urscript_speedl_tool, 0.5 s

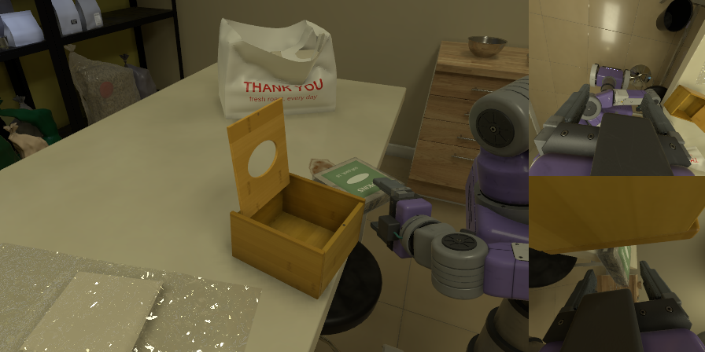R 226 429 584, -18 25 95, -4 -97 24, 80. L 395 121 170, 0 100 0, -91 0 40, 94. Camera 456, 0 53 85, 100 -1 0

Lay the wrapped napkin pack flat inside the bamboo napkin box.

speedl(in_tool([-0.020, 0.000, 0.073, -0.45, 0.00, -0.01]), a=5) # right
rq_move(121) # right
speedl(in_tool([0.000, 0.000, 0.000, 0.00, 0.00, 0.00]), a=5) # left
rq_move(0) # left
